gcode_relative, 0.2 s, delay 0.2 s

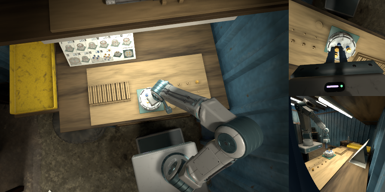R 434 13 146, 0 0 -100, -34 94 0, 12. Base. Camera 284 122 1128, 18 -5 -98, -23 -97 0

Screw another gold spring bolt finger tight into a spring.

G91 G1 X0.0 Y0.0 Z0.0 A0.0 B0.0 C0.0 S9.2
